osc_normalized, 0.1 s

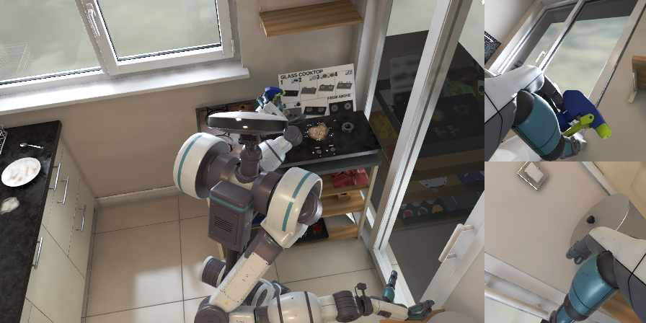R 83 -616 250, 95 -27 -17, -29 -95 -12, 119, tips 21 -14 152, 30 130 154, 6 130 155. L 735 281 290, 83 55 -11, 41 -73 -55, 44, tips 24 -20 153, 29 -83 155, 6 -84 153. Base. Camera -701 -526 1660, 54 39 -74, 51 -86 -8

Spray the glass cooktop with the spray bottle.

[0.000, 0.000, 0.000, 0.000, 0.000, 0.000, -1.00, 0.000, 0.000, 0.000, 0.000, 0.000, 0.000, 0.000, 0.000, 0.000, 0.123, 0.088, -0.002, -0.078, -0.035, -0.065, 0.52, 0.000, 0.008, 0.000, 0.000, 0.000, 0.000, 0.000, 0.000, 0.000, 0.000, 0.000, 0.000]
